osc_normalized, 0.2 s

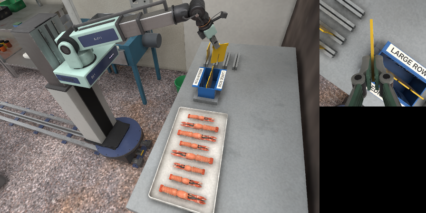R 787 211 236, 36 26 -89, 62 -79 2, 3. Base. Camera 929 -712 799, -35 59 -73, 92 37 -15

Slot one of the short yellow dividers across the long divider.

[-0.073, -0.293, 0.017, 0.025, -0.078, -0.380, 1.00, 0.000, 0.000, 0.000]
